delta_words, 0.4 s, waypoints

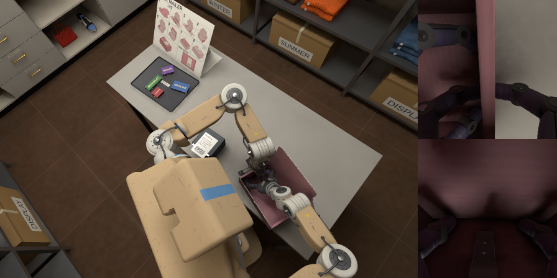R 118 1108 294, -32 76 56, -87 0 -49, 76, tips 0 -46 146, 0 46 146. L 111 1104 309, 0 100 0, -50 0 86, 5, tips 0 12 131, 0 -10 131. Base. Camera 1125, -8 91 40, 100 9 0

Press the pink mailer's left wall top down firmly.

R left 1 down 7 tipaway 0 close 1t500499500i500500501 L right 1 near 2 tipaway 0 open 25t500513499i500488500 B500500500
